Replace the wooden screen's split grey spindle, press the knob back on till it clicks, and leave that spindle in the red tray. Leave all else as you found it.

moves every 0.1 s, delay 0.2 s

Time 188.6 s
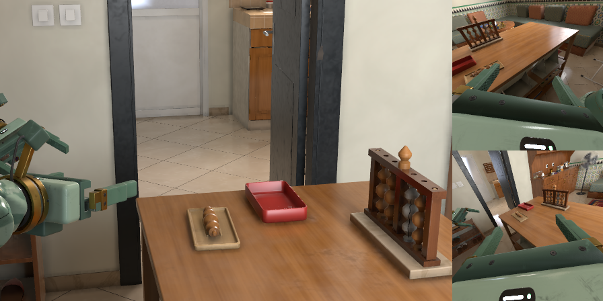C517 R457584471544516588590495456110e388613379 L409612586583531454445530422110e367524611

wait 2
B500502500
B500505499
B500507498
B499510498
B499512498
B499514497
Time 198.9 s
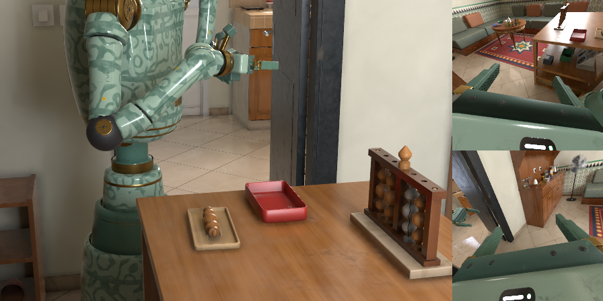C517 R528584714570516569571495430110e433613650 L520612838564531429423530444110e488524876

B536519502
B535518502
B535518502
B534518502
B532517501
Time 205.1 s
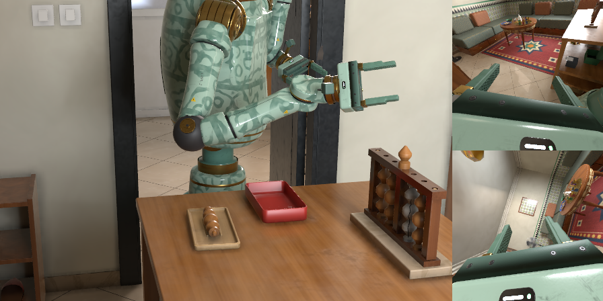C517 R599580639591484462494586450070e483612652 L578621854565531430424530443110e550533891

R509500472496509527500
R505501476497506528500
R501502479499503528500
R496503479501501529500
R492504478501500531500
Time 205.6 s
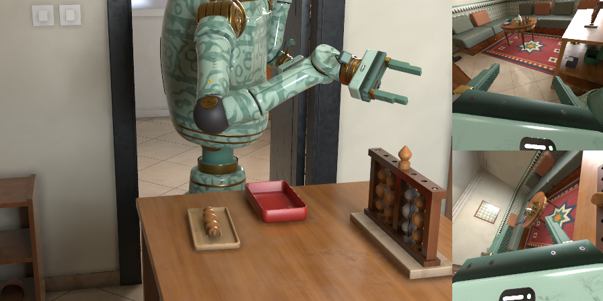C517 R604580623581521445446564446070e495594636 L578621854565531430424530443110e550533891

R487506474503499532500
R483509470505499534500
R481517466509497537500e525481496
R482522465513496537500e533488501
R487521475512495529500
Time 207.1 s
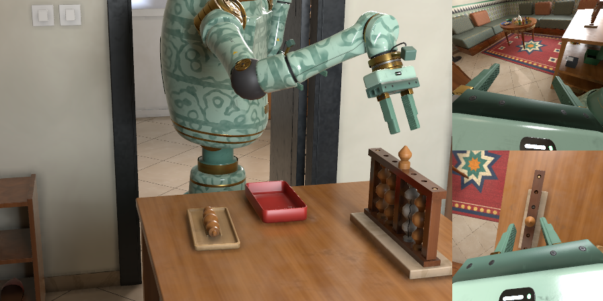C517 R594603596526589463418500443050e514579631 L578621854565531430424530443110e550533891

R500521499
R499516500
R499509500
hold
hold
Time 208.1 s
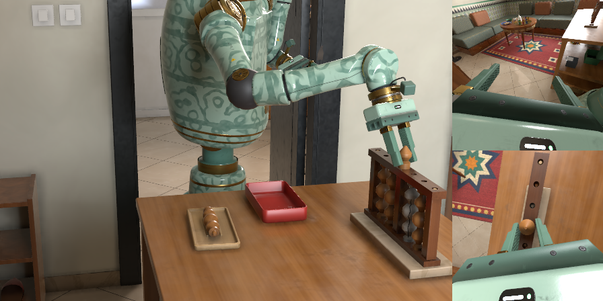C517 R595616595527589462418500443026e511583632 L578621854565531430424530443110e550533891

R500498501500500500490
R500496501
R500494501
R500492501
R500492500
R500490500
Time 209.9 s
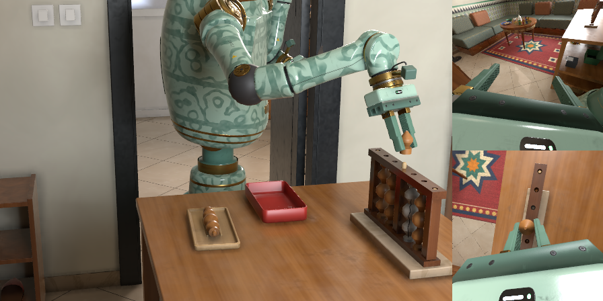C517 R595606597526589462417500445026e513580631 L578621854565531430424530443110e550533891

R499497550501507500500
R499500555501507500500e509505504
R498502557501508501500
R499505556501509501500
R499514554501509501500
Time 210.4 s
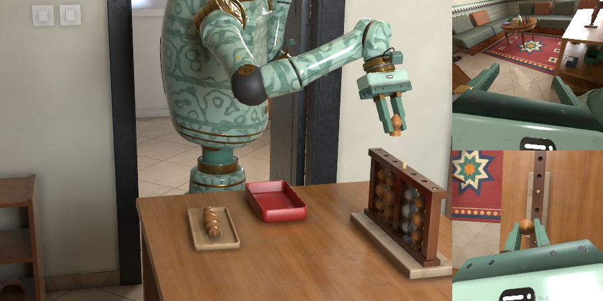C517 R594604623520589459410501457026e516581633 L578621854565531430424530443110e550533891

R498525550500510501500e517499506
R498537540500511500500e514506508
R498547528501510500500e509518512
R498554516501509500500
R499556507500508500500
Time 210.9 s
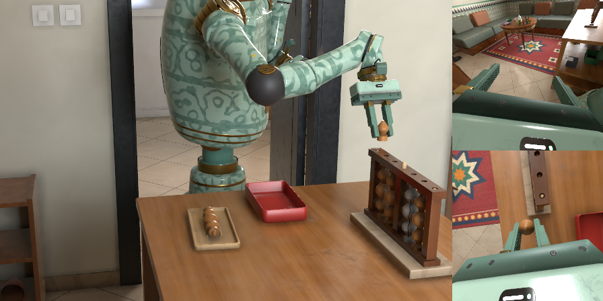C517 R593620647511589456403500475026e524584637 L578621854565531430424530443110e550533891

R498556502500508500500
R498554500499507499500
R499546500499506499500e496524515
R499536500500504499500
R499526500500503499500
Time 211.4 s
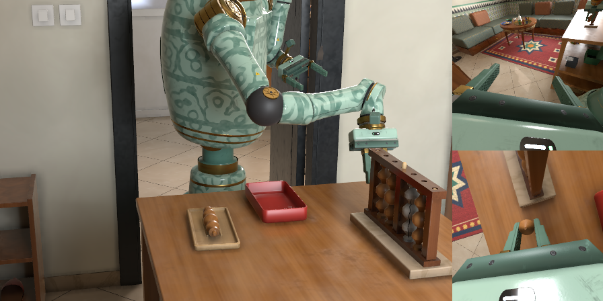C517 R592650649505589454401500489026e523598645 L578621854565531430424530443110e550533891

R499518500
R500513500
R500511500
R500507500
R500502500500500500522
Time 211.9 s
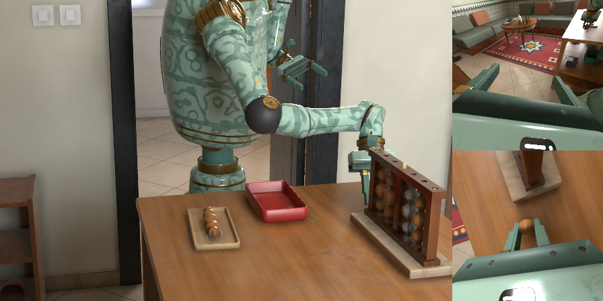C517 R592660648504589454400500492026e523602648 L578621854565531430424530443110e550533891

hold
hold
hold
hold
hold
R499498500
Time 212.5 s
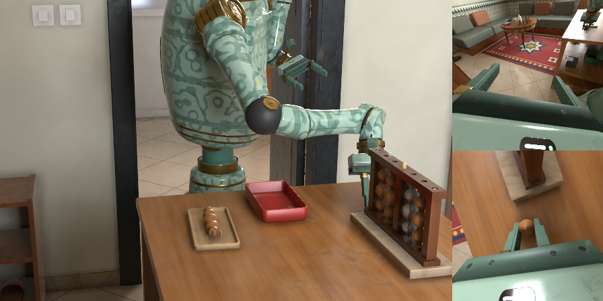C517 R592661649504589454400500492046e523602648 L578621854565531430424530443110e550533891

R499491500
R500482500
R500472499500504498500
R500464498500510495500
R500462496501519490500
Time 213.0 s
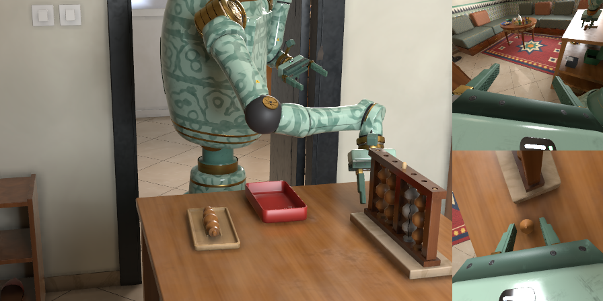C517 R592656649504589454400501493048e523600647 L578621854565531430424530443110e550533891

R501463495502526486500
R501465494502529484500
R500466494501530484500
R500467494501530484500
R501466494502530484500e505475487
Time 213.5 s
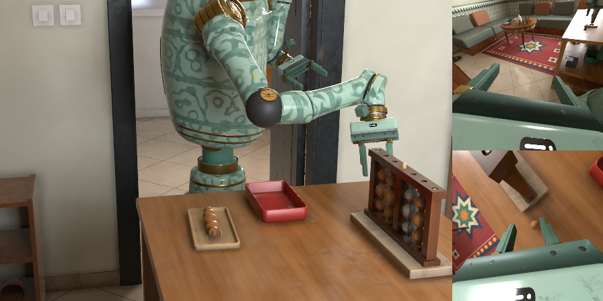C517 R592636646505589455409523535048e523595643 L578621854565531430424530443110e550533891

R500466494502531484500e505465483
R499467494502531484500e504464484
R499469493503530484500
R500471490503530484517
R500475486503530484500
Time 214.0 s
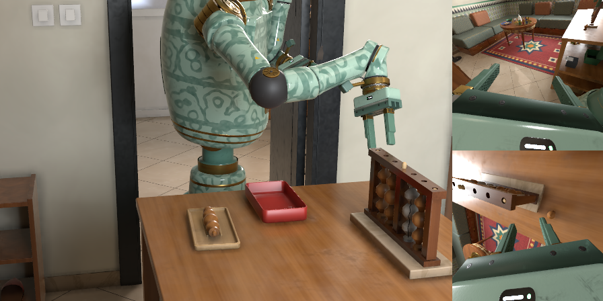C517 R592617643507589454453543577048e525579635 L578621854565531430424530443110e550533891

R500481482503530484500
R500487477502530484500
R500492472502530485500
R500497469503530484500
R500499467503530484500e490502497
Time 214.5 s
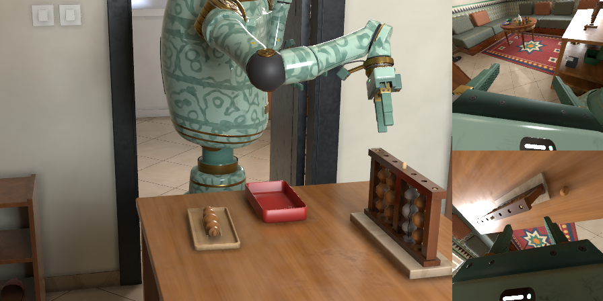C517 R593607633507589455517543588065e522571631 L578621854565531430424530443110e550533891

R500499467503530484500
R500500467502529484500
R500500466502529484500
R500499467503529484500
R500499469503528485500
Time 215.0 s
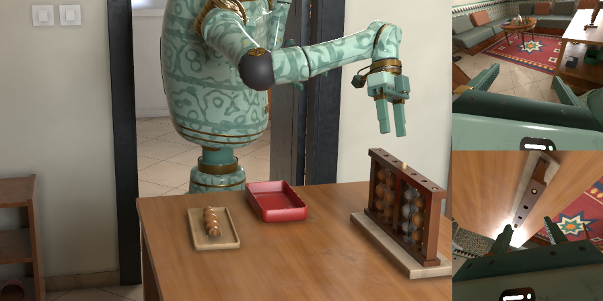C517 R593607615508589456573525564065e518572630 L578621854565531430424530443110e550533891

R500499472502525487500
R500500479501519490500
R500500486500512493500
R500500494500505497500
R499499498500501499500
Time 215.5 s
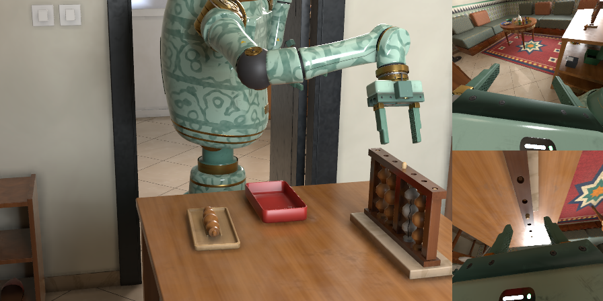C517 R593606600509589456597502524065e517571630 L578621854565531430424530443110e550533891

R500499500
hold
hold
hold
R501504496500500500485
R502509492
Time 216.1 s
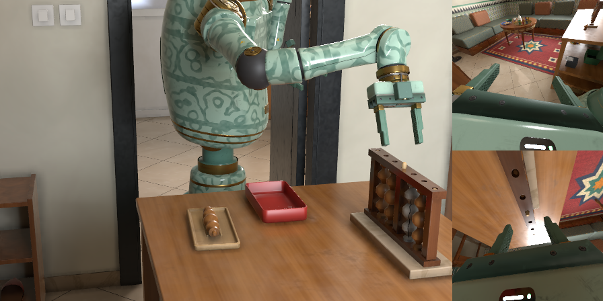C517 R593606599510589456598500522065e517571630 L578621854565531430424530443110e550533891

R502514491
R502517492
R502518494
R501517497
R500514499
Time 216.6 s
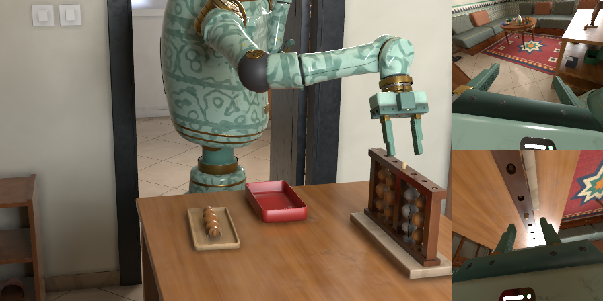C517 R595613595510589456598500522050e518574631 L578621854565531430424530443110e550533891

R499511500
R499507501
R500502501500500500460
R500499500500501500460
R500499500500501500460
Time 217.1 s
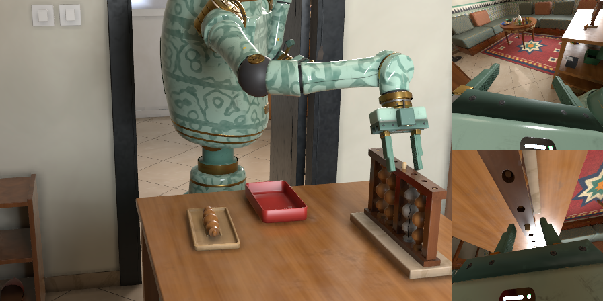C517 R595620595510589456598500522050e518576631 L578621854565531430424530443110e550533891

R500499500500500499490
R500498500500500499490
R500493500500500500490
R500488500
R500485500
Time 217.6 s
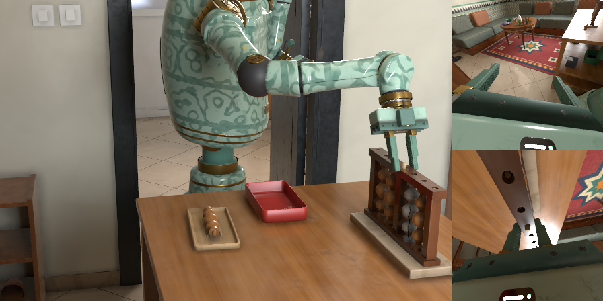C517 R595619594510589456598500521030e518575631 L578621854565531430424530443110e550533891

R499483500
R494481498
R487483495
R474500489
R464520485
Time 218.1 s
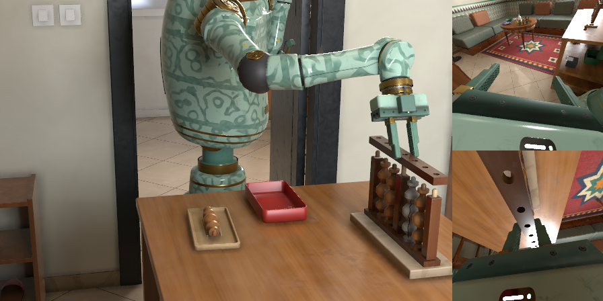C517 R593610594510589456598500521030e516572630 L578621854565531430424530443110e550533891

R463534484
R468542486
R474547489
R477549491
R478550491
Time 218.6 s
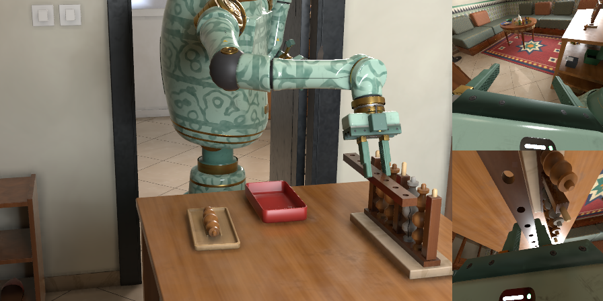C517 R576626586510589456598500521030e499571627 L578621854565531430424530443110e550533891

R480549492
R484542493
R487534495
R491524497
R496517499
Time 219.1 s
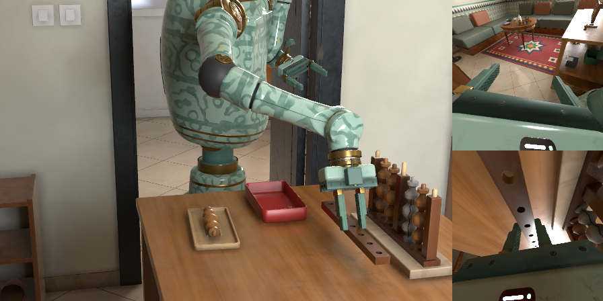C517 R566651581510589456598500522030e496577628 L578621854565531430424530443110e550533891

R499514500
R500511500
R500506500
R500501501500499500520
hold
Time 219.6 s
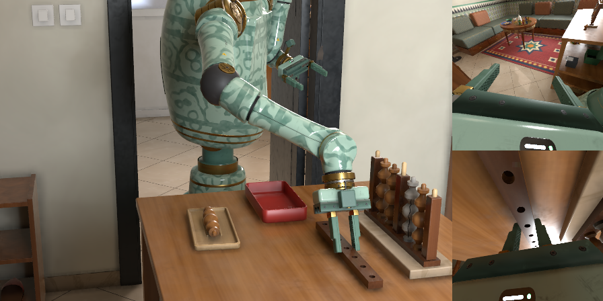C517 R564660581510589456598500522030e497581629 L578621854565531430424530443110e550533891

hold
hold
R499498500
R499490500
R501482500501502498484
R505475501504508492500
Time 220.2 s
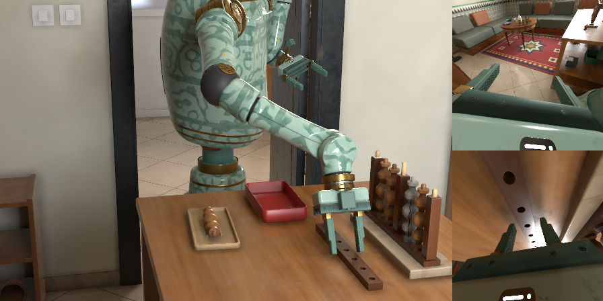C517 R564660581510589456597500523050e497579629 L578621854565531430424530443110e550533891

R508472501509514486500
R511476502513518481500
R513480502515521478500
R513482502515522478500
R514482502516522478500
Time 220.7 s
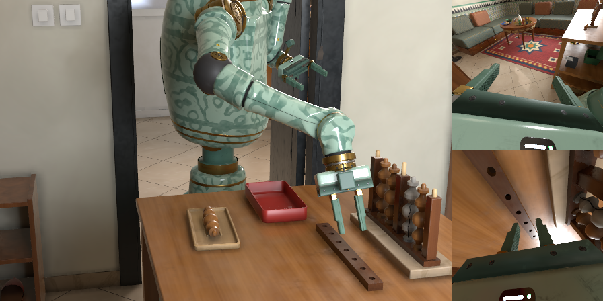C517 R568647582522591466597475498034e492572627 L578621854565531430424530443110e550533891

R514481502517522478500
R513481502518522479500
R514481502520522480500
R514481502522520481500
R514480502524519482500
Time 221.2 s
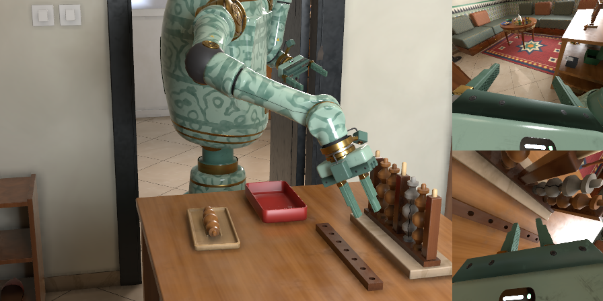C517 R576637583548586480569450448034e488566626 L578621854565531430424530443110e550533891

R513480502525519483500
R513479503526517484500
R513480503526516485500
R513481502526516485500
R512482501523514486500
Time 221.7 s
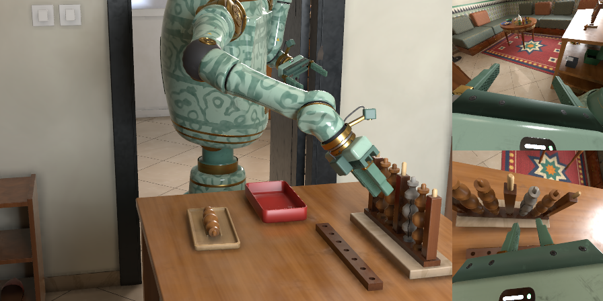C517 R583626584569572497528469409034e488566626 L578621854565531430424530443110e550533891

R509486501517511490500
R505491501512507494500
R502495501506503497500
hold
hold
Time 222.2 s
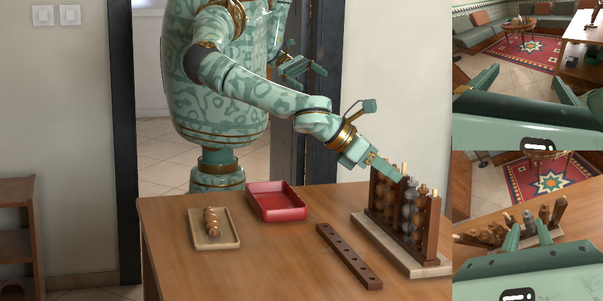C517 R588618584581558503504500400034e488568626 L578621854565531430424530443110e550533891

R507503500499500499500e506504500
R514507500
R517509500
R516510500
R515509501
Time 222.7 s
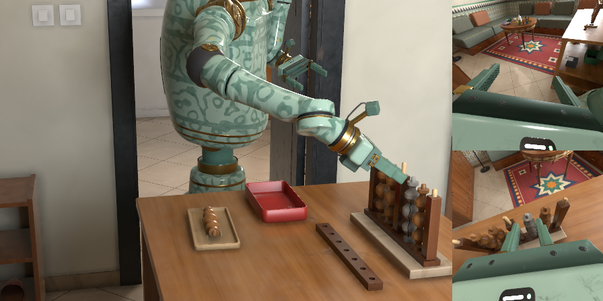C517 R592620584582557503504499400034e492572627 L578621854565531430424530443110e550533890

R512508501
R507505500
R502501500500501500466
hold
hold
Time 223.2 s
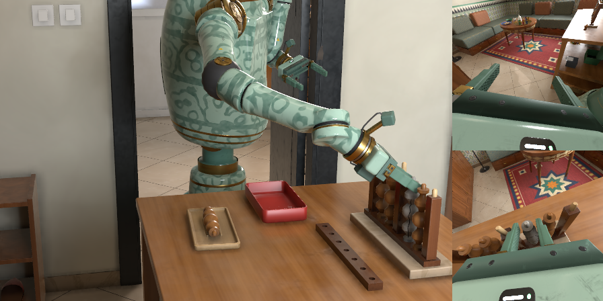C517 R598625585582557503504499400034e498577628 L578621854565531430424530443110e550533890

hold
R500499500
R499493500
R499484500
R499475500
R499467501
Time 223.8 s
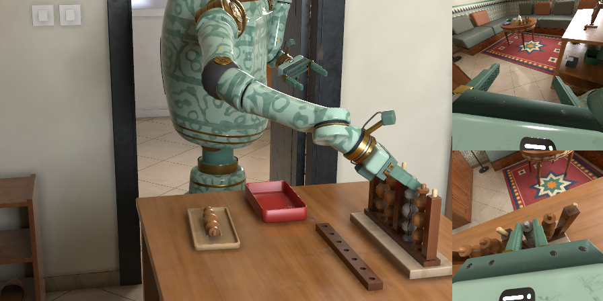C517 R598622585582557502503500400022e497575627 L578621854565531430424530443110e550533891

R499455500
R499446500
R499442500
R499443501499498500500
R499449506493491499500
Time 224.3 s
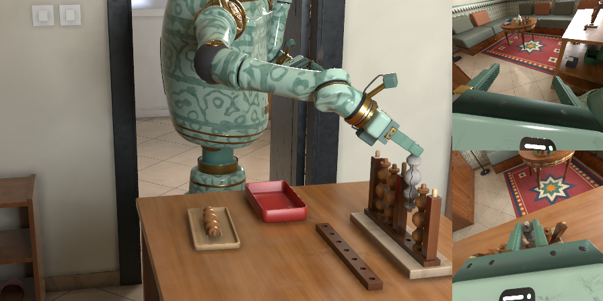C517 R598599585582557502503499400022e493564625 L578621854565531430424530443110e550533891

R499458511487484497500
R498474514482478496500
R497487517479474496500
R497495518479472495500
R496498518479472495500
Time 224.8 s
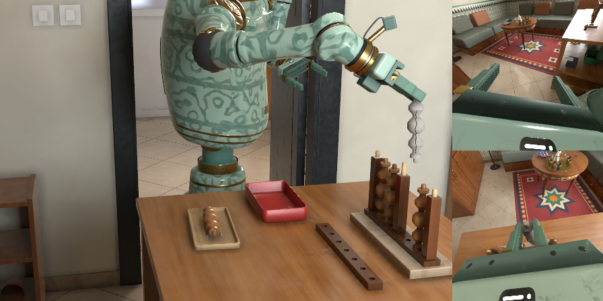C517 R597578590582555512529477407022e493560625 L578621854565531430424530443110e550533891

R495500517478473494500
R494501517478473493500
R493504518479473493500
R492507519479473492500
R492510519479473492500
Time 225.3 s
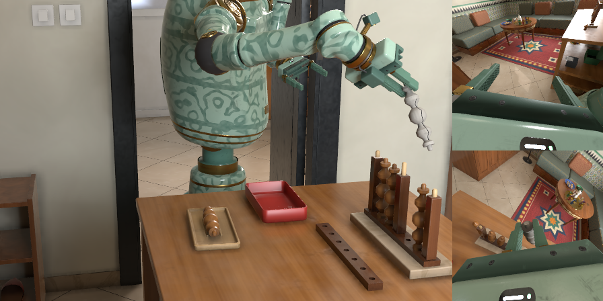C517 R594577599577555530563440450022e495562625 L578621854565531430424530443110e550533890

R490512519480473492500
R489515520480472492500
R488516519480472491500
R488516519480472491500
R487516519481472491500e497500500
